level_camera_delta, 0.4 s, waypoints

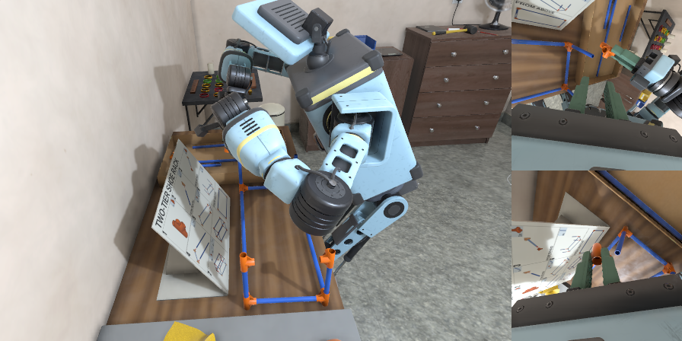R -113 534 1014, -22 94 -27, 62 34 71, 15. L -77 457 869, -3 71 71, -3 -71 71, 26. Base. Camera 770, -2 55 83, 100 3 0

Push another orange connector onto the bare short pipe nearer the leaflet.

R522514516500500500485 L500500500 B500500500
